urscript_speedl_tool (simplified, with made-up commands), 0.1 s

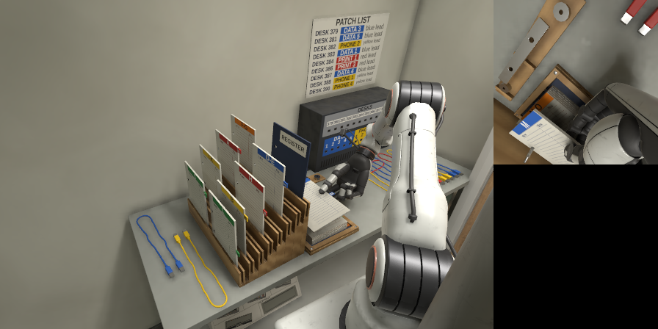R 254 615 798, -80 10 -59, 8 100 5, 0, tips 21 56 176, 33 77 178, 9 77 177, -15 60 79, -31 60 72. Base. Camera 705, -1 53 85, 100 1 0

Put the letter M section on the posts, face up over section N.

speedl(in_tool([0.002, 0.024, 0.016, -0.55, -0.01, 0.07]), a=5)
rq_move(255)
set_thumb([-0.012, -0.076, 0.033])
set_index([0.007, 0.027, 0.013])
set_middle([-0.003, 0.021, 0.009])
set_ring([0.000, 0.000, 0.000])
set_little([0.000, 0.000, 0.000])
set_base([0.000, 0.000, 0.00])
